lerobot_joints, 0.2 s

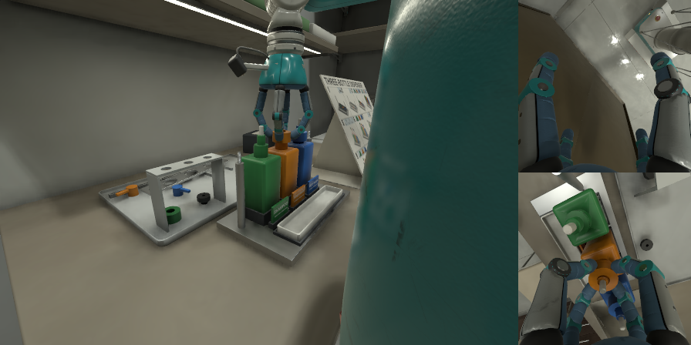R joints 99 115 -99 133 -78 79 -71, 286 -438 154, 1 0 -100, 28 -96 0, 28, tips 0 -21 122, 19 0 122, 0 20 123, -22 0 122. L joints 84 96 -58 114 -66 103 -48, 358 397 278, 0 0 -100, 0 -100 0, 126, tips 0 73 123, 73 0 123, 0 -73 123, -73 0 123. Torso joints 477. Base. Head -60 20. Camera 123 -80 221, 47 -81 -35, -86 -51 0
{"right_j1.pos": 98.6, "right_j2.pos": 114.8, "right_j3.pos": -99.2, "right_j4.pos": 133.1, "right_j5.pos": -77.7, "right_j6.pos": 79.1, "right_j7.pos": -71.5, "right_grip.pos": 22, "right_thumb_x.pos": 0.0, "right_thumb_y.pos": -21.4, "right_thumb_z.pos": 122.3, "right_index_x.pos": 19.3, "right_index_y.pos": 0.0, "right_index_z.pos": 122.2, "right_middle_x.pos": 0.0, "right_middle_y.pos": 19.9, "right_middle_z.pos": 122.6, "right_ring_x.pos": -22.1, "right_ring_y.pos": 0.0, "right_ring_z.pos": 122.0, "left_j1.pos": 84.3, "left_j2.pos": 95.6, "left_j3.pos": -58.0, "left_j4.pos": 113.8, "left_j5.pos": -66.3, "left_j6.pos": 102.9, "left_j7.pos": -48.2, "left_grip.pos": 100, "left_thumb_x.pos": 0.0, "left_thumb_y.pos": 72.7, "left_thumb_z.pos": 123.1, "left_index_x.pos": 72.8, "left_index_y.pos": 0.0, "left_index_z.pos": 123.1, "left_middle_x.pos": 0.0, "left_middle_y.pos": -72.8, "left_middle_z.pos": 123.1, "left_ring_x.pos": -72.8, "left_ring_y.pos": 0.0, "left_ring_z.pos": 123.1, "t1.pos": 477.4, "forward.pos": 0.0, "left.pos": 0.0, "turn_left.pos": 0.0, "pan.pos": -59.5, "tilt.pos": 20.5}

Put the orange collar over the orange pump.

{"right_j1.pos": 96.5, "right_j2.pos": 115.1, "right_j3.pos": -97.4, "right_j4.pos": 133.1, "right_j5.pos": -77.4, "right_j6.pos": 78.7, "right_j7.pos": -44.5, "right_grip.pos": 10, "right_thumb_x.pos": 0.0, "right_thumb_y.pos": -8.3, "right_thumb_z.pos": 116.3, "right_index_x.pos": 2.3, "right_index_y.pos": 0.0, "right_index_z.pos": 113.2, "right_middle_x.pos": -1.0, "right_middle_y.pos": 0.8, "right_middle_z.pos": 113.5, "right_ring_x.pos": -5.1, "right_ring_y.pos": 0.0, "right_ring_z.pos": 114.0, "left_j1.pos": 84.4, "left_j2.pos": 95.5, "left_j3.pos": -58.0, "left_j4.pos": 113.8, "left_j5.pos": -66.3, "left_j6.pos": 103.0, "left_j7.pos": -48.2, "left_grip.pos": 100, "left_thumb_x.pos": 0.0, "left_thumb_y.pos": 72.7, "left_thumb_z.pos": 123.1, "left_index_x.pos": 72.8, "left_index_y.pos": 0.0, "left_index_z.pos": 123.1, "left_middle_x.pos": 0.0, "left_middle_y.pos": -72.8, "left_middle_z.pos": 123.1, "left_ring_x.pos": -72.8, "left_ring_y.pos": 0.0, "left_ring_z.pos": 123.1, "t1.pos": 477.3, "forward.pos": 0.0, "left.pos": 0.0, "turn_left.pos": 0.0, "pan.pos": -59.5, "tilt.pos": 20.5}
